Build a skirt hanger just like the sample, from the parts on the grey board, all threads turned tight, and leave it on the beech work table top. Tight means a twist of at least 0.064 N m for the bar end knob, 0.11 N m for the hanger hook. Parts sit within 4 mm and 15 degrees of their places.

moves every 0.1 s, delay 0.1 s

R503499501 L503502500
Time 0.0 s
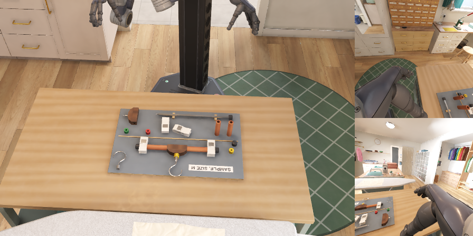C549 R431729584526575440439465429096t515488623i521606624m504606625r487607622l472604602e436774655 L566735576486578439404475491096t515512623i521394624m504394625r487393622l472396602e489729620

hold
R502501499 L503502498i501500500r500511501l500502501
Li502500500m501500500r500542494l502524507
Li502500500m502500500r502563467l506554496
Lr503551448l507561468
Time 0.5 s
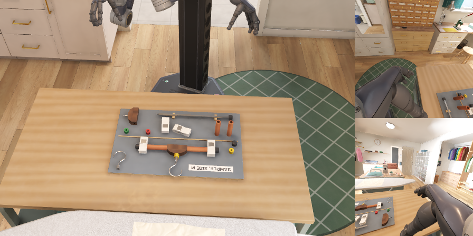C549 R430729584526575440439465429096t515488623i521606624m504606625r487607622l472604602e436774655 L566735576486578440404475491096t515512623i523395624m505394625r488437614l474423609e489729620

Ll505539455
Ll501511465
Ll500499484
Lr500499495l500499494
Ll501500497
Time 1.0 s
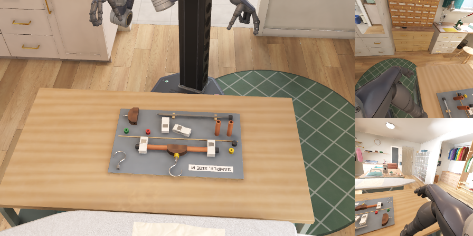C549 R430729584526575440439465429096t515488623i521606624m504606625r487607622l472604602e436774655 L566735576486578440404475491096t515512623i523394624m506394625r490460569l478461561e489729620

Ri501500500r500489501l500498501
Ri502500500m501500500r500458494l502476507
Ri502500500m502500500r502437467l506446496
Rm502500500r503449447l507439468
Rr502477457l505461455
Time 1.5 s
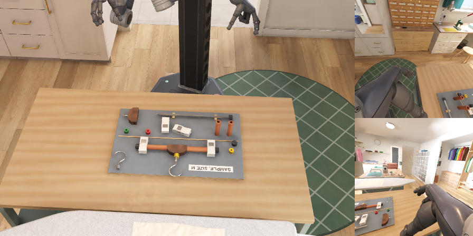C549 R430729584526575440439465429096t515488623i523605624m506606625r489543591l477550598e436774655 L566735576486578440404475491096t515512623i523394624m506394625r490460566l479461560e489729620

Rl501489465
Rr500500496l500501484
Rt500501500i501498501m500499500r500500495 Lt500499500i501502501m500501500
Rt500509501i500488501m500491500l501500497 Lt500491501i501512501m500509500
Rt500511501i500486501m500488500 L503501499t500488501i500514501m500512500
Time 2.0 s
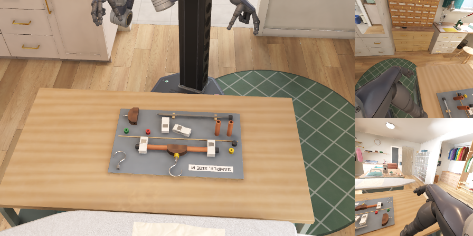C549 R430729584526575440439465429096t515490624i524601626m506604625r490540567l479539561e436774655 L566735576486578440404475491096t515510623i524399626m506396625r490460566l479461560e489729620

R502500500t500515501i500488500m500488500 Lt500486501i500512500m500512500
Rt500512500i500490499m500488500 Lt500489500i500510499m500512500
Rt500513500i500489500m500488500 Lt500490500i500511500m500512500
Rt500507500i500495500m500488500 Lt500489500i500505500m500512500
Rt500506500i500495500m500495500 Lt500495500i500505500m500505500
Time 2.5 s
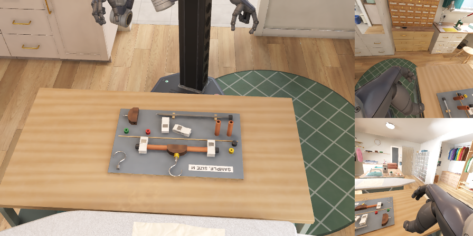C549 R430729584526575440439465429058t515510624i523582625m506584625r490540566l479539560e436774655 L566734576486578440404475491058t515491624i524418625m506417625r490460566l479461560e489729620

Rt500499500i501500500m500499500 Lt500496500i500503500m500504500
R503501499t500508500i500495500m500497500r500501499l500500499 L504502499t500498500i500502500l500500499
R504502499t500503500i500498500m500497500r500501500 L505503499t500499500i500501500
R505502499t500509499i499495500m500495499r500501499 Lt500495500i500503500m500503500r500500499
Rt500499500i500501500m501500500r500500501 Lt501486498i499508499m500507498r500500497l500499498
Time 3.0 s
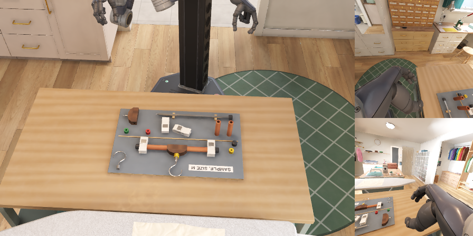C549 R431729584526575440439465429047t515516624i523579625m506579625r490540566l479539559e436774655 L566735576486578440404475491050t515486624i524421625m506421625r490460566l479461559e489729620

Ri500501500m500501500r500499500 Lt500499500i500501500m501500500r499500500l500500501
Rr500499500 L503502499t500504500i500497500r500500501l500500501
hold
R502501499r500501500 Li500498500
B502499504
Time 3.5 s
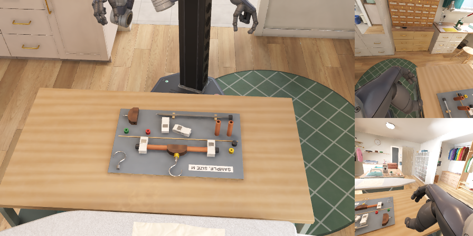C549 R431729584526575440439465429050t515515624i523579625m506579625r490540566l479539559e436774655 L566735576486578440404475491049t515485624i523421625m507421625r490460566l479461560e489729620

B507498514
B513496526
B519495537
B524493546
B529492555
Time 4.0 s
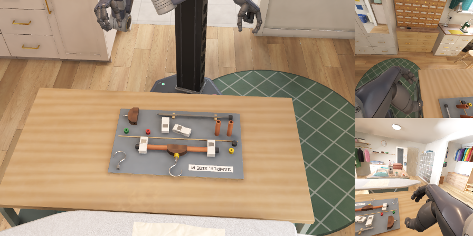C549 R438729569533575443447465423050t515514624i523579625m506579625r490540566l479539559e435774640 L573735576493578438405475480049t515486624i523421625m507421625r490460566l479461560e492729611

B533492563
B536491569
B538491573
B539491576
B539491576
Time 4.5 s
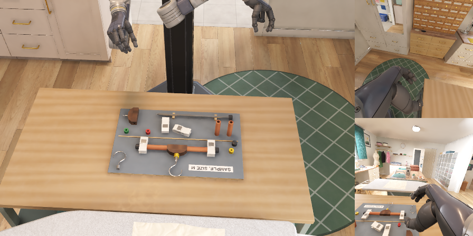C549 R461729535547575454469465412050t515514624i523579625m506580625r490540566l479539559e440774603 L590735578509578439414475456049t515486624i523421625m507421625r490460566l479461560e502729590

B539490575
B538490573
B535491569
B532492562
B528493554
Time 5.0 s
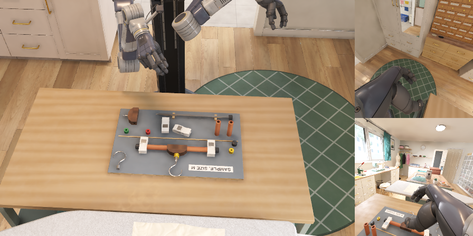C549 R493729509557575468494465406050t515514624i523579625m506580625r490540566l479539559e455774568 L606735585525578443429475434049t515486624i523421625m507421625r490460566l479461560e518729573

B524494546
B518495536
B513496525
B507498514
hold
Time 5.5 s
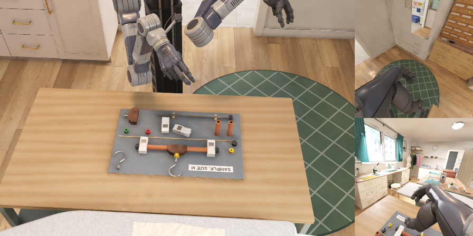C549 R510729500561575476506465407050t515514624i523579625m506580625r490540566l479539559e464774554 L612735589532578447438475426049t515486624i523421625m507421625r490460566l479461560e527729566

hold
hold
hold
hold
hold
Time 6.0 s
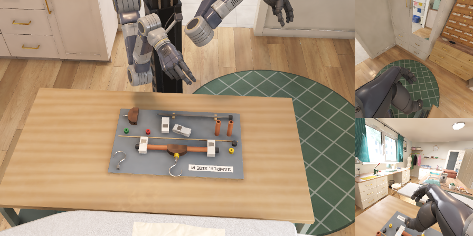C549 R510729501561575475506465407050t515514624i523579625m506580625r490540566l479539559e464774555 L612735590532578447438475426049t515486624i523421625m507421625r490460566l479461560e527729567

hold
hold
R494501503499500501500t500504500i500497500m500497500
R486503503499501503500t500505500i500495500m500495500
R473506502499501505500t500505500
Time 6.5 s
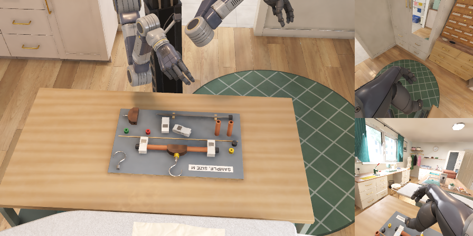C549 R507729501559576474506464407045t515517625i523577625m506577625r490540566l479539559e463774555 L612735590532578447438475426049t515486624i523421625m507421625r490460566l479461560e527729567

R460509501499501508500t500504500i500495500m500495500
R451511501499502510500i500499500m500499500
R447511502499502510500t501512498i500494499m500495499r500500498l500501499
R446512502499502510500t500503500i500498500m500498500r500499500l500501500
R446512502499503511500t501511498i500493499m500493499r500500498l500500499
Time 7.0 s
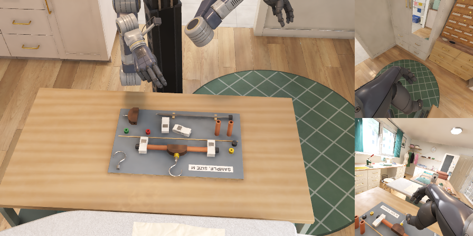C549 R479735501545584471509463408029t516527624i523570625m506571625r490540565l478539559e452777557 L612735590532578447438475426049t515486624i523421625m507421625r490460566l479461560e527729567

R446512501499503511500t499496501i500501501m500500501r500500501l500500501
R446512501499502511500
R446512501499502511500
R446513501498502511500t500497500i500501500
R447514501498502511500
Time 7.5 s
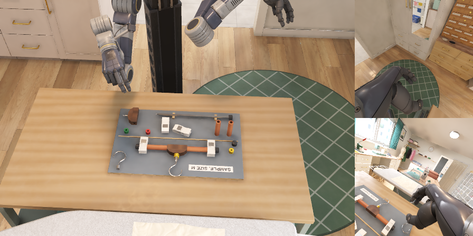C549 R447742501526590466512462408033t515523625i523571626m506571626r490540566l478539559e441779562 L612735590532578447438475426049t515486624i523421625m507421625r490460566l479461560e527729567

R447515502499502511500
R449518501499503510500
R452521501499503509500
R460527501499502508500
R470529501499501506500
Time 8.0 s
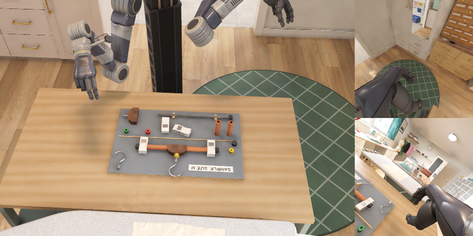C549 R418753501509592463515462409033t515522624i523571626m506571626r490540566l478539559e437782570 L612735590532578447438475426049t515486624i523421625m507421625r490460566l479461560e527729567

R483525501
R493518501
R499509501500500501500
hold
R502500501
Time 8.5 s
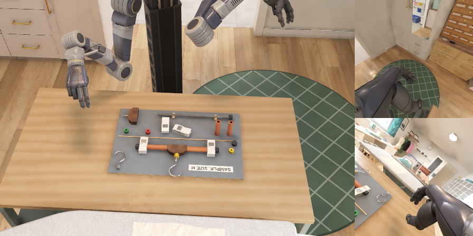C549 R413761501507592463516462409033t515522624i523571626m506571626r490540566l478539559e439785576 L612735590532578447438475426049t515486624i523421625m507421625r490460566l479461560e527729567

hold
hold
hold
R501499501
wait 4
L503501498500502500500
L504500494500504499500
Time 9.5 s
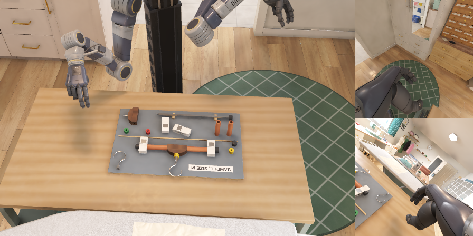C549 R413761501507593463516462409033t515522624i523571626m506571626r490540566l478539559e439784576 L612735589532578447437475426049t515486624i523421625m507421625r490460566l479461560e527729567

L504498488500506498500
L503496482501509498500e476516514
L502495477501512497500e477515515
L502494471501514496500e476516515
L500493465501517496500e476515515
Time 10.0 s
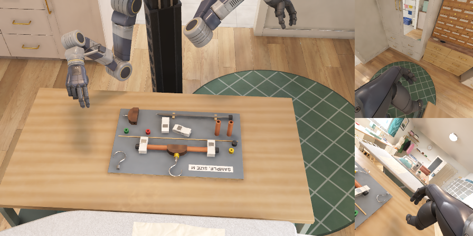C549 R413761501507593463516462409033t515522624i523571626m506571626r490540566l478539559e439785576 L612732579527577442425479437049t515486624i523421625m507421625r490460566l479461560e525731568

L496492460501520495500e477515516
L492492455501522495500e477518515
L488492451501524494500e477517516
L482492447501527493500e477516517
L475494444502529493500e478516517
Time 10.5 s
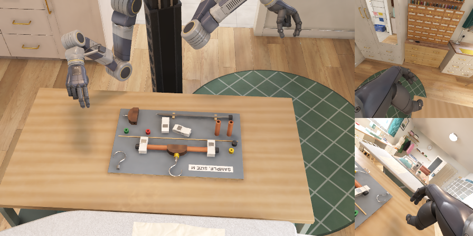C549 R413761501507593463516462409033t515522624i523571626m506571626r490540566l478539559e439784576 L606727554510577437404490472049t515486624i523421625m507421625r490460566l479461560e522736570

L468496442502531493500e480517516
L459498441502534492500e480516517
L450501442502536492500e482515517
L442504445502537492500e483516517
L435507450502539492500e484515516
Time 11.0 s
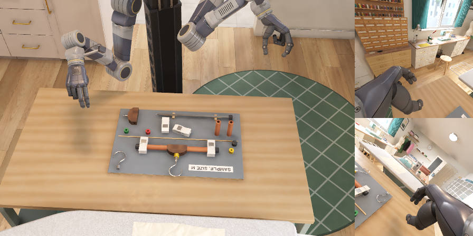C549 R413761501507593463516462409033t515522624i523571626m506571626r490540566l478539559e439785576 L582725522483580443406505534049t515486624i523421625m507421625r490460566l479461560e519742574

L428509456501541492500e486513515
L422510462500542493500e488513515
L418510469499542493500e490512513
L416509478497542493500e492510511
L416507486494542493500e494509509
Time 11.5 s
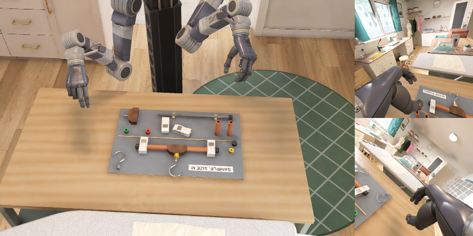C549 R413761501507593463516462409033t515522624i523571626m506571626r490540566l478539559e439785576 L538730501460586467459515590049t515486624i523421625m507421625r490460566l479461560e517749579

L418504493492542493500e497506506
L422502499491541494500e500504502
L427500504489539495500e503502499
L432499509487538496500e506500497
L438500513487536497500e508497494
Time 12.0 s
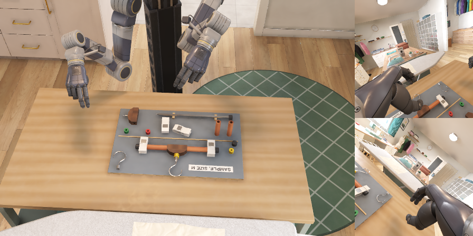C549 R413761501507593463516462409033t515522624i523571626m506571626r490540566l478539559e439784576 L494731499455588487536531588049t515486624i523421625m507421625r490460566l479461560e521752579

L444503515488534499500e509495492
L451507517489532501500e510494491
L458510518490529502500e511492490
L465514518493526503500e511491490
L472518517495523505500e510489489
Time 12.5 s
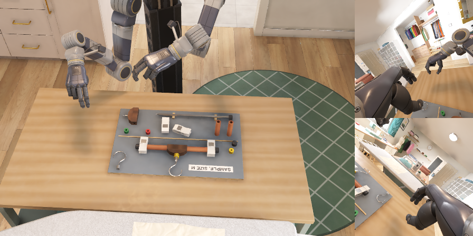C549 R413761501507593463516462409033t515522624i523571626m506571626r490540566l478539559e439785576 L464735508452588498579544543049t515486624i523421625m507421625r490460566l479461560e530753575

L478520514497520506500e510487489
L484522511498516507500e510486488
L491523507499513506500e509484488
L497524503499510505500e508481487
L502523500499507503500e507479487
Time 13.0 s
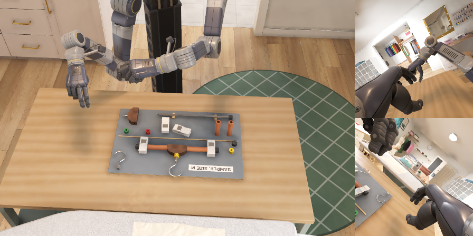C549 R413761501507593463516462409033t515522624i523571626m506571626r490540566l478539559e439785576 L453747515446583512584552514049t515486624i523421625m507421625r490460566l479461560e541753572

L507523499498505499500e504476487
L510521498497503496500e501474487
L512519498497503493500e497472488
L514519499496503491500e495471487
L515518500496502490500e495472488
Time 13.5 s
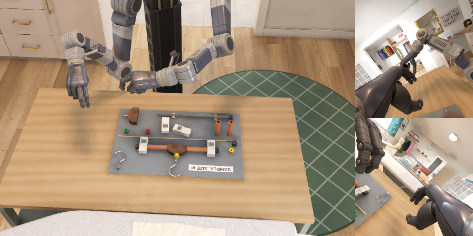C549 R413761501507592463516462409033t515522624i523571626m506571626r490540566l478539559e439784576 L457759512453587513588547504049t515486624i523421625m507421625r490460566l479461560e552746567

L517517499496502489500e492471489
L519516498496502488500e487472490
L520516498496501488500e486473490
L521516498496501489500e486474491
L521514497497501490500e484476493
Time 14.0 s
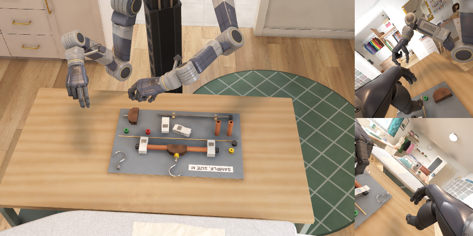C549 R413761501507593463516462409033t515522624i523571626m506571626r490540566l478539559e439784576 L467768510473596507596527498049t515486624i523421625m507421625r490460566l479461560e559737564

L522513497497500490500e482478492
L521512497498500491500e481479494
L520510498498500492500e480481494
L520509498498500493500e480484495
L518508499499500494500e477486495
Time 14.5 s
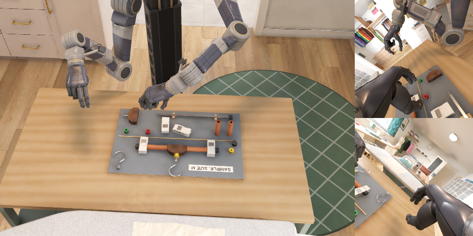C549 R413761501507593463516462409033t515522624i523571626m506571626r490540566l478539559e439784576 L479775506490599502599510497049t515486624i523421625m507421625r490460566l479461560e564730563

L516507499499499494500e476488495
L514507500499499495500e475489494
L512505500499500496500e474490495
L509503501499500497500e474490495
L506503502e473495496
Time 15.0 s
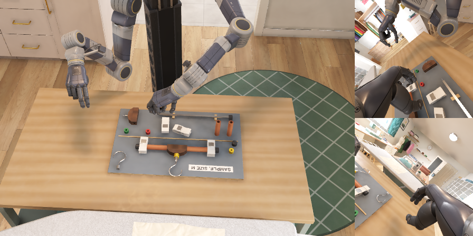C549 R413761501507593463516462409033t515522624i523571626m506571626r490540566l478539559e439784576 L486778504499600501600501498049t515486624i523421625m507421625r490460566l479461560e566727562

Le472496496
hold
hold
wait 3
L501500504
hold
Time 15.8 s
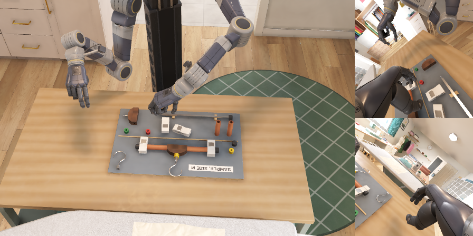C549 R413761501507593463516462409033t515522624i523571626m506571626r490540566l478539559e439784576 L487778504500600500600500498049t515486624i523421625m507421625r490460566l479461560e566727562

L502500503
hold
hold
L502504503t500494500i500505500m500505500
L502510503
L502520504i500505500m500505500
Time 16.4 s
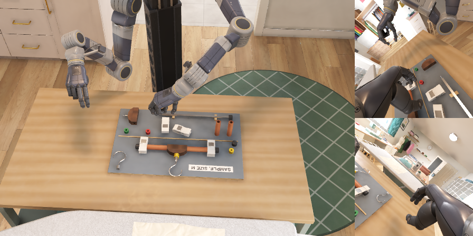C549 R413761501507593463516462409033t515522624i523571626m506571626r490540566l478539559e439784576 L487780504500600500600500498042t515482624i523424625m507425625r490460566l479461560e565728563

L502527504t500497500i500501500
L502530503t501489498i500505499m499505498r500500498l500500498
L502528503t500498500i500501500m500502500r499500500l501500500
L502521504t500492499i500505500m500505499r500500498l500500499
L502513504499500499500t499505501i500499501m500498501r500500501l500500501
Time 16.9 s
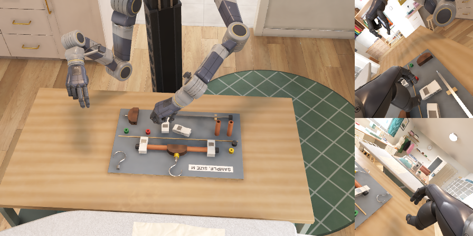C549 R413761501507593463516462409033t515522624i523571626m506571626r490540566l478539559e439784576 L487794504500600501600500498030t516475624i523428625m506430625r490460565l479461559e562735564

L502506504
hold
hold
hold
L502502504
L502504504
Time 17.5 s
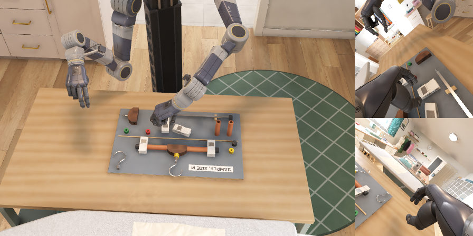C549 R413761501507593463516462409033t515522624i523571626m506571626r490540566l478539559e439784576 L487795504500600500600500498036t515479624i523428626m506427625r490460566l478461560e562736564

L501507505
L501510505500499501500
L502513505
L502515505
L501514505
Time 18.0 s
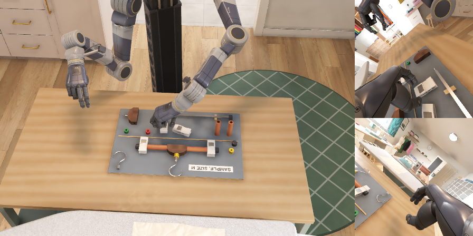C549 R413761501507593463516462409033t515522624i523571626m506571626r490540566l478539559e439784576 L486801504500600500600500499036t515479624i523428626m506427625r490460566l478461560e561739565

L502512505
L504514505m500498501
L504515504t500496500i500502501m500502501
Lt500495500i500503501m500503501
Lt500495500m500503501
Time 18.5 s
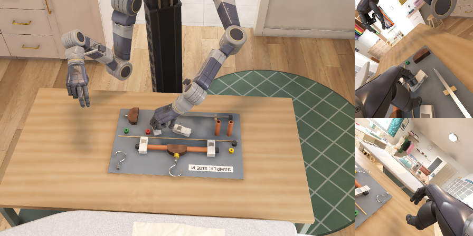C549 R413761501507592462516462409033t515522624i523571626m506571626r490540566l478539559e439784576 L485802504497600500600503499030t515477624i523432625m506431624r490460566l478461560e560740565

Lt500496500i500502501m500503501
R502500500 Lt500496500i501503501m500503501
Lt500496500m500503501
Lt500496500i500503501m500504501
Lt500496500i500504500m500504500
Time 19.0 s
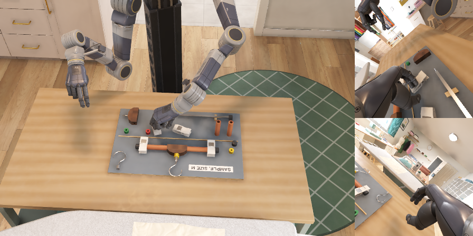C549 R413761501507592462516462409033t515522624i523571626m506571626r490540566l478539559e439784576 L484802504496600500600504499020t515470624i524435625m506436625r490460566l478461560e560740565

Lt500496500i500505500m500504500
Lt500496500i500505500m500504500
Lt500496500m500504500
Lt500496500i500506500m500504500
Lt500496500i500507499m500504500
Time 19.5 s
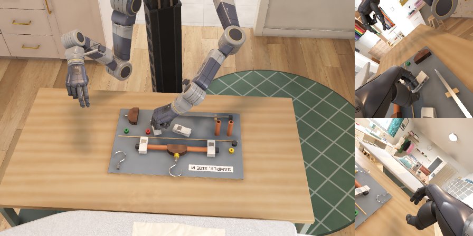C549 R413761501507592462516462409033t515522624i523571626m506571626r490540566l478539559e439784576 L484801504496600500600504499010t515465624i524436626m506442625r490460566l478461560e560740565

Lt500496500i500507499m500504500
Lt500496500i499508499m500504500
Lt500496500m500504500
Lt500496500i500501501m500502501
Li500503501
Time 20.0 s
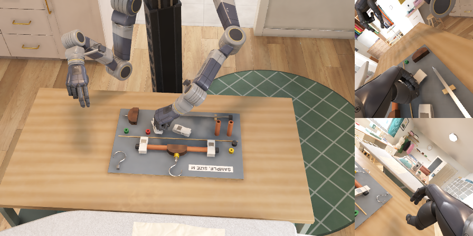C549 R413761501507592463516462409033t515522624i523571626m506571626r490540566l478539559e439784576 L486804504498600500600502499000t515460625i523445625m506452623r490460566l478461560e560741565

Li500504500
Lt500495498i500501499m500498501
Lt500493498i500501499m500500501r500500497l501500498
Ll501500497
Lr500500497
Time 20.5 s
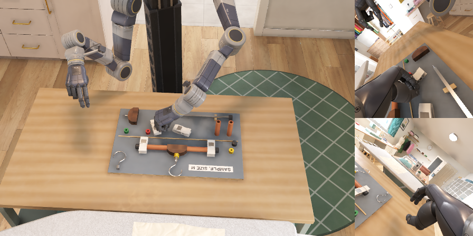C549 R413761501507592463516462409033t515522624i523571626m506571626r490540566l478539559e439784576 L486804504499600499600501499000t516458625i524447625m505452624r490460565l479461558e560741565

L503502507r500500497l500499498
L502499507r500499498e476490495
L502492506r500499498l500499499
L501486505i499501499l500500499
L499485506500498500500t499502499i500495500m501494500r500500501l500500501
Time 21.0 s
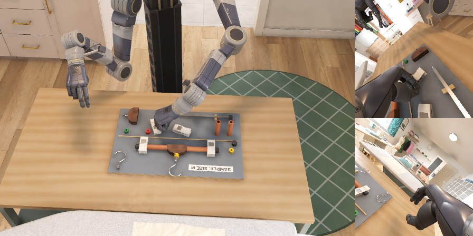C549 R413761501507593463516462409033t515522624i523571626m506571626r490540566l478539559e439784576 L486802504499600500600501499000t516457625i524447625m506451625r490459561l479460556e562738565

L497487507500495500500t499514500i502486501m501483501r500500502l500501502
L494493509500493499500t500519500i501484501m500479502r500499503l501502503
L491498511500491499500t500521500i500483500m500484500r500500502l501501503
L489500511500490500500m500489499r500500502l500500502
L489502511500490500500
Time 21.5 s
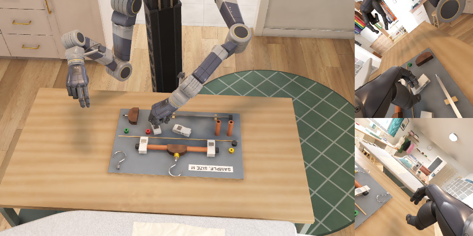C549 R413761501507593463516462409033t515522624i523571626m506571626r490540566l478539559e439784576 L482797508500600500599500511033t515477625i524429626m506430626r490459564l479461559e566737565

L491502510500491499500r500501501
L492501509500492499500r500501501
L495501507500495500500e476493494
L498501505500497500500
L500500503
